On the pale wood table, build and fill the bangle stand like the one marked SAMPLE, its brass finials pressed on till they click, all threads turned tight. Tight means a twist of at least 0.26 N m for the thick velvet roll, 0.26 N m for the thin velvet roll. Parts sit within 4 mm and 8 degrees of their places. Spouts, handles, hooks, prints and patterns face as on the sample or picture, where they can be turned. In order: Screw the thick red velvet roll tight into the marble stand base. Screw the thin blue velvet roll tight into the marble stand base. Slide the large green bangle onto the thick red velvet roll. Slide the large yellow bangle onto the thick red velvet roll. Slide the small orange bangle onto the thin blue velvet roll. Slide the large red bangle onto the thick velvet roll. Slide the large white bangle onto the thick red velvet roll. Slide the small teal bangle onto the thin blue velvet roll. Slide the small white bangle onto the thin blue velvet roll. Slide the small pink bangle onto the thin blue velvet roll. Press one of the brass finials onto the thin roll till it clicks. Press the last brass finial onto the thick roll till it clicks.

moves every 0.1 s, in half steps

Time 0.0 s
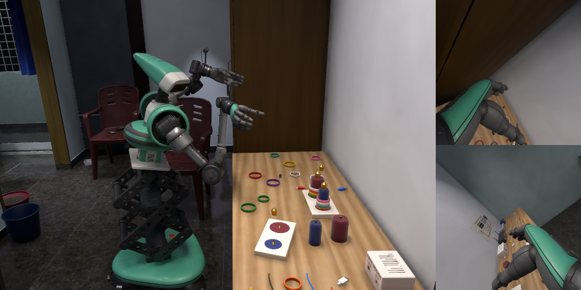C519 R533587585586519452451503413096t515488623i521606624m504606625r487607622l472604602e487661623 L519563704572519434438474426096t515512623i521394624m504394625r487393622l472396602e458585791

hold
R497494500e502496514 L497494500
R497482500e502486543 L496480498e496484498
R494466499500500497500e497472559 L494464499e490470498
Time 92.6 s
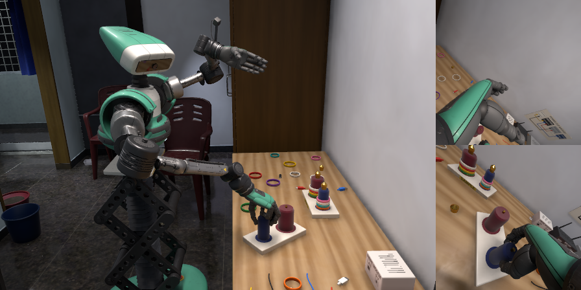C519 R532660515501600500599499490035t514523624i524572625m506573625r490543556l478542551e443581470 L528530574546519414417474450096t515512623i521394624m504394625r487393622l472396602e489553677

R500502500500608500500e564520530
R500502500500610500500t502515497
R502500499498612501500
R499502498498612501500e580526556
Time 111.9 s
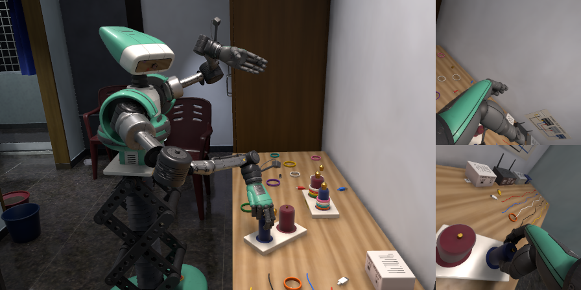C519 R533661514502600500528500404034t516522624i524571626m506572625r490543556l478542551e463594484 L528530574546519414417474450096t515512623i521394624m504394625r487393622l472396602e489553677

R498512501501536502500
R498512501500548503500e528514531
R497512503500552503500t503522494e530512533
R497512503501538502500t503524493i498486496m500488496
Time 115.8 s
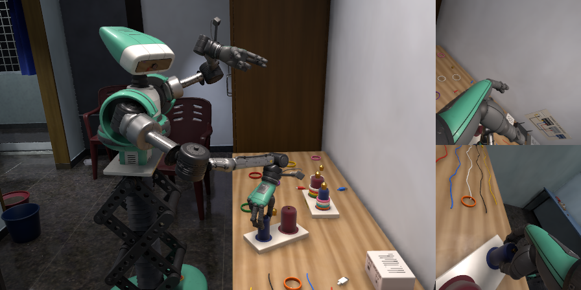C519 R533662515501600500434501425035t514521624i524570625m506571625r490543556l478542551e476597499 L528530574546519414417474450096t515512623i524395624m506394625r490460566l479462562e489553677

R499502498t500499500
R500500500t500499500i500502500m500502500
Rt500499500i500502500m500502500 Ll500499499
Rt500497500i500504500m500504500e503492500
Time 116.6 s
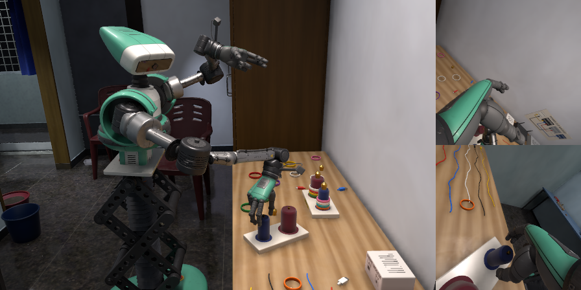C519 R533655515501600500433501426070t515504624i524588626m506589625r490541562l479540555e477592497 L528530574546519414417474450096t515512623i524395624m506394625r490460566l479461560e489553677

R505446506499496498500m500505500r500500503e509452495
R516456516496488498500r500500502l500500502e514464507
R532468536493478495500r500500502l500500502e525466526
R550476554492468491500e533468543
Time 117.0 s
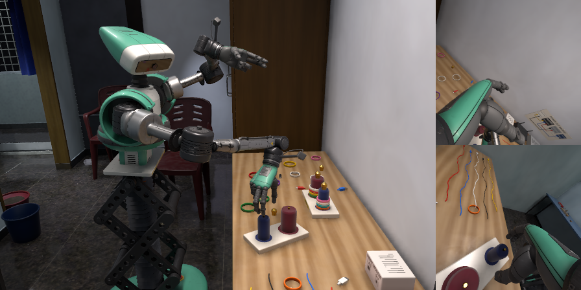C519 R538647520504600497442500418076t515501624i524591625m506592625r490541565l478539558e480583499 L528530574546519414417474450096t515512623i524395624m506394625r490460566l479461560e489553677

R555482572488458486500r500500502l500500502e534476550
R546490587489450483500e527488548
R523498593490448482500l501500501e517494533
R496504592492448481500l501500501e508494516
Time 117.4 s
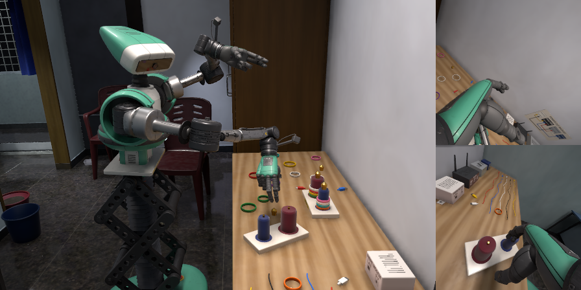C519 R546645538518598493474498403076t515501624i524591625m506592625r490541566l479539559e486579508 L529530574546519413417474450096t515512623i524395624m506394625r490460566l479461560e489552677

R465514586493446480500
R443516581496442477500
R425524573498440476500
R416528568501440476500
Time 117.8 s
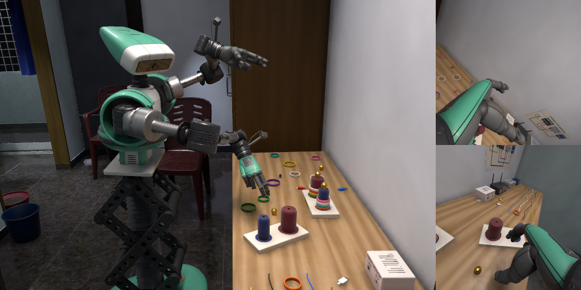C519 R534649555536593502516496401076t515501624i524591625m506592625r490541566l479539560e485580506 L528530574546519413417474450096t515512623i524395624m506394625r490460566l479461560e489553677

R413534562502442477500
R414540559505446481500
R429546552506454485500e484548490
R451548544507462486500e477564488
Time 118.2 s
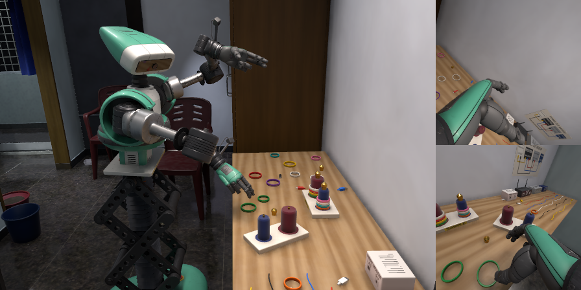C519 R518657567544588519550494413076t515501624i524591625m506592625r490541566l479539560e482586503 L528530574546519413417474450096t515512623i524395624m506394625r490460566l479461560e489553677

R476544530505474491500e475560489
R494536518502482493500e480546491
R504522507502490496500e485528494
hold
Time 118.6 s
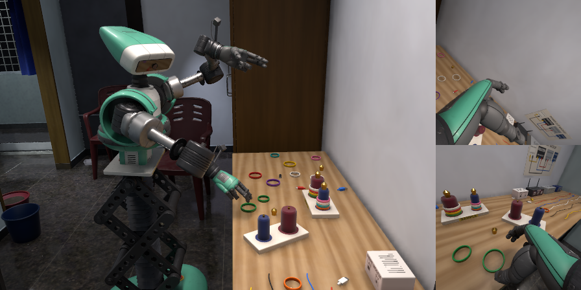C519 R517664571546585526559493420076t515501624i524591625m506592625r490541566l479539560e478596501 L528530574546519414417474450096t515512623i524395624m506394625r490460566l479461560e489553677

hold
hold
R503508503t500498500i500503500m500503500
R505518506e495522507
R508528509e489536509
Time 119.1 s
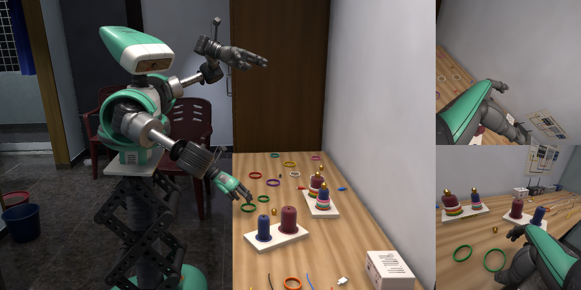C519 R518666572546585526559493420079t515500624i524594625m506594625r490541566l479539560e477598502 L528530574546519414417474450096t515512623i524395624m506394625r490460566l479461560e489553677

R510536512e486542512
R517542514e486544514
R520544515e484544516
R519540513e484540516
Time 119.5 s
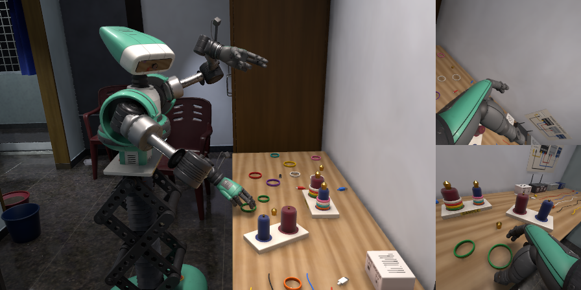C519 R521674575546585526559493419080t515499624i524594625m506595625r490541566l479539560e474607505 L528530574546519414417474450096t515512623i524395624m506394625r490460566l479461560e489553677

R516532510e483536511
R512524508e485528510
R508516504e490520506
R504512502e494510505
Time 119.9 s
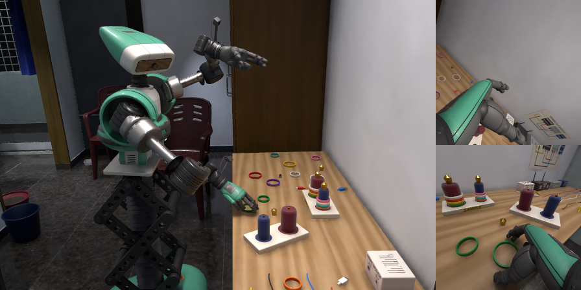C519 R524679576546585527559494420081t517498624i524594625m506595625r490541566l479539560e471612506 L528529574546519413417475450096t515512623i524395624m506394625r490460566l479461560e489553677

Rt498501500
Rt497501500
Rt496502500
Rt497505500i499497500m500497500
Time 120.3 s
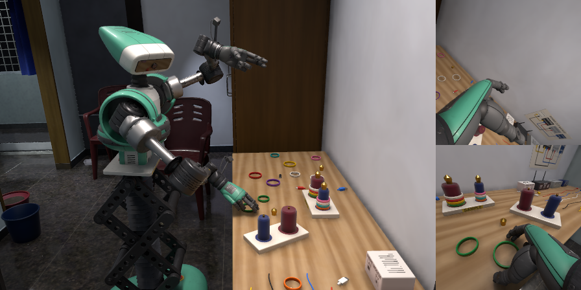C519 R524679576546585527559494420082t517498624i524594625m507595625r490541566l479539560e471613506 L528530574546519414417474450096t515512623i524395624m506394625r490460566l479461560e489553677

R500506500t498510500i499492500m500491500
R500504500t498504501i500499500m500498500
Rt498510501i500498500m499496500r500500499l500500499
Rt499514500i500496500m499495500r500500497l500500497
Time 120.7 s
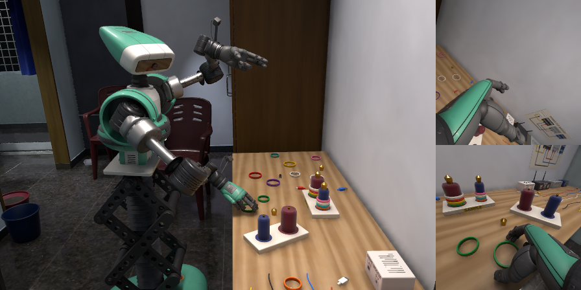C519 R524679577545585527559494420073t517502625i524590626m506590625r490541566l479539559e471613506 L528530574546519414417474450096t515512623i524395624m506394625r490460566l479461560e489553677

Rt499515500i500494500m500493500
Rt498513500i500495500r500500497
Rt498510500i500494500m500492500r500500497l501501498
Rt498510499m499491499l501501498
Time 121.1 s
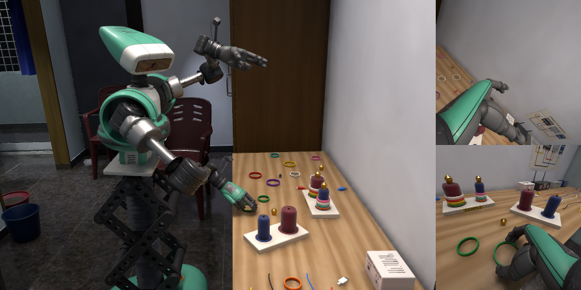C519 R524679577546585527559493420059t517511625i524582626m507588625r490541562l479540556e471613506 L528530574546519414417474450096t515512623i524395624m506394625r490460566l479461560e489553677

Rt498510499i500496500r500500497l501501498
Rt498511499i500497500m499490499r500500497l500500498
Rm500491499l500500498
R499502498t498509500i500500499m500492500r500501497l500500498
R499490498t498507500i500502500m500493500l500501498
R502474496498502501500t498505500i500503500m500494500l500501499
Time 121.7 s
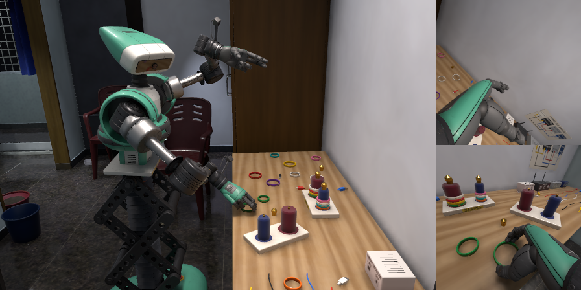C519 R524678576546585526559493420058t517512625i524580625m506588626r490541558l479541552e471613506 L528530574546519414417474450096t515512623i524395624m506394625r490460566l479461560e489553677

R508458488500506500500t499503499i500502500r499501501l500500501
R513450478500512500500t500505499i499500500m500493499
R525444461500518500500t500508499i500498500m500492499e506474479
R538440445500522500500t500510500r500501499l500500499e505468475
